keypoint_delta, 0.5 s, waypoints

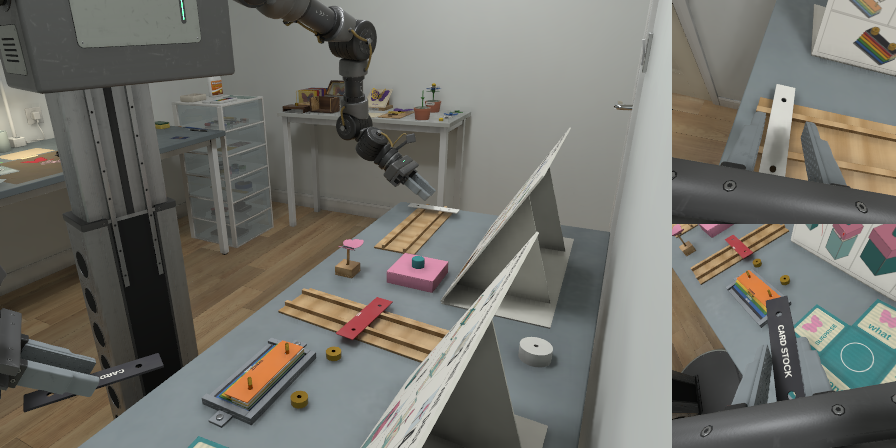R -286 344 447, 68 62 39, 50 0 -87, 27. L 238 430 1309, 71 59 -39, -49 0 -87, 38. Base. Camera 487, -1 37 93, 100 3 0

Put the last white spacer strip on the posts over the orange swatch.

R500500501504500495499500503 L506528498500500500500500500 B500500501
